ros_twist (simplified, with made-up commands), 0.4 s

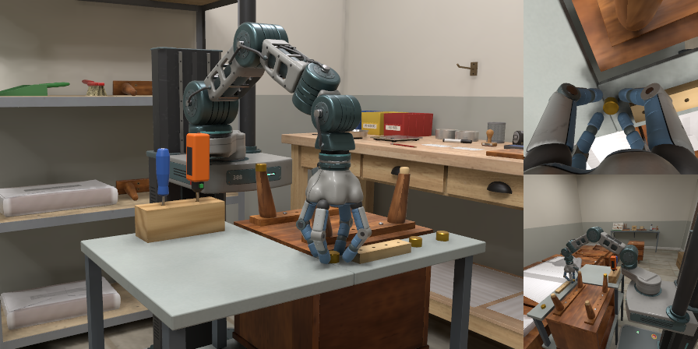R 675 -105 21, 0 -1 -100, 91 42 0, 44, tips 0 -32 157, 32 0 157, 0 31 157, -31 0 157. Base. Camera 1450 -780 321, -82 55 -15, 55 83 0

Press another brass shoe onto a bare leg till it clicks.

twist: {linear: {x: 0.001, y: -0.001, z: -0.003}, angular: {x: 0.00, y: 0.00, z: 0.00}}
gripper: {position: 0.034}
thumb: {thumb_x: 0.000, thumb_y: 0.011, thumb_z: 0.000}
index: {index_x: -0.011, index_y: 0.000, index_z: -0.001}
middle: {middle_x: 0.000, middle_y: -0.010, middle_z: 0.000}
ring: {ring_x: 0.013, ring_y: 0.000, ring_z: 0.000}
cmd_vel: {linear: {x: 0.000, y: 0.000}, angular: {z: 0.000}}
